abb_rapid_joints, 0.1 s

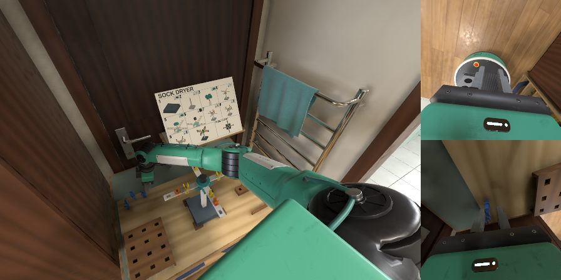R joints 54 20 -69 60 66 -69 143, 702 -122 921, 6 21 -97, -95 32 1, 28. L joints -50 -4 27 98 -157 53 -123, 5 402 704, 0 0 -100, 100 3 0, 30. Torso joints 859. Base. Head -38 42. Camera 120 -51 1658, 59 -46 -66, -61 -79 0
T_ROB_R: MoveAbsJ [54.5,19.9,-68.7,59.6,65.8,-69.5,142.9], vmax, fine, tool0;
T_ROB_R: g_MoveTo 28.4;
T_ROB_L: MoveAbsJ [-50.2,-3.5,26.7,98.5,-157.0,53.1,-123.0], vmax, fine, tool0;
T_ROB_L: g_MoveTo 30.0;
Set_torso [859.3];
Set_base [0.0,0.0,0.0];
Set_head [-37.6,41.5];

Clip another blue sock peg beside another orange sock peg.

T_ROB_R: MoveAbsJ [54.5,16.4,-69.3,53.2,67.1,-65.0,140.5], vmax, fine, tool0;
T_ROB_L: MoveAbsJ [-50.3,-3.6,26.7,98.6,-157.0,53.0,-123.1], vmax, fine, tool0;
Set_base [0.2,-0.1,0.0];
Set_head [-37.5,41.6];
